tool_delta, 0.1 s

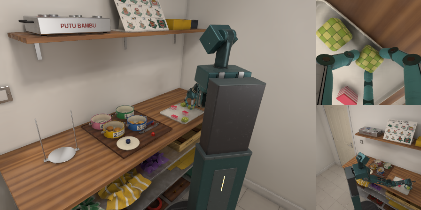R 317 729 1570, 1 99 10, 84 5 -54, 46, tips 0 -28 152, 29 17 153, -28 16 153. Base. Camera 760, 2 42 91, 100 -4 0

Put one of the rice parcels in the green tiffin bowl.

R500500500500500500485t500503499i494497498m506497498 B500500500
